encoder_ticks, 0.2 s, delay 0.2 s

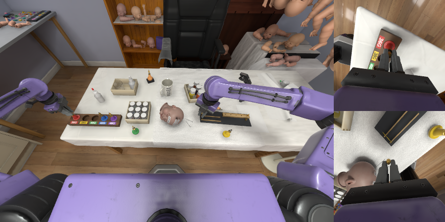R joints 105 56 68 120 -60 -93 -50, 428 -194 126, 1 0 -100, -63 -78 0, 10. L joints 127 79 35 80 -55 -86 -57, 460 577 88, 1 0 -100, 98 21 1, 10. Torso joints 702. Base. Head 0 58. Camera 117 -2 653, 53 0 -85, 0 -100 0
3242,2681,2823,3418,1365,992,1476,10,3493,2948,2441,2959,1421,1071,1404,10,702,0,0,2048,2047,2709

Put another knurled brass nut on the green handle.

3298,2399,2838,3348,1456,1043,1900,0,3447,2948,2484,2947,1425,1065,726,0,699,0,0,2048,2046,2707
